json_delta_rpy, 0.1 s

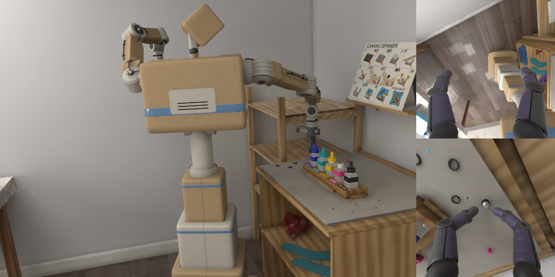R 388 -532 58, 0 0 -100, 94 -34 0, 26, tips 0 -22 146, 0 21 147. L 455 280 451, 0 0 -100, 0 -100 0, 126, tips 0 75 146, 0 -74 147. Base. Camera -1634 -292 679, 96 15 -24, 14 -99 -8

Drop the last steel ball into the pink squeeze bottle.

{"right": {"position": {"x": 0.1, "y": -0.1, "z": -8.1}}}
